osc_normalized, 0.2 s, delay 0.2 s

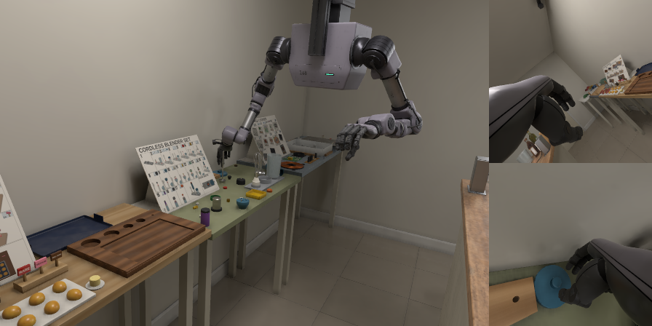R -32 -614 844, 0 0 -100, -58 -82 0, 38, tips 15 21 124, 23 73 125, 5 73 125, -11 40 66, -27 37 59. L 370 280 1144, 67 -2 -74, -72 22 -66, 40, tips 15 -19 124, 23 -74 125, 5 -75 125, -13 -75 122, -34 -75 109. Base. Camera 1473 742 1393, -76 -60 -26, -63 77 6

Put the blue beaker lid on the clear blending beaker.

[0.027, -0.020, -0.123, 0.000, 0.000, 0.000, 0.34, 0.000, 0.027, 0.000, -0.001, -0.016, 0.000, 0.000, -0.019, 0.000, 0.000, 0.000, 0.000, 0.000, 0.000, 0.000, 0.000, 0.000, 0.000, 0.000, 0.000, 0.000, 0.16, 0.000, 0.000, 0.000, 0.000, 0.000, 0.000, 0.000, 0.000, 0.000, 0.000, 0.000, 0.000, 0.000, 0.000, 0.000, 0.000, 0.000, 0.000]
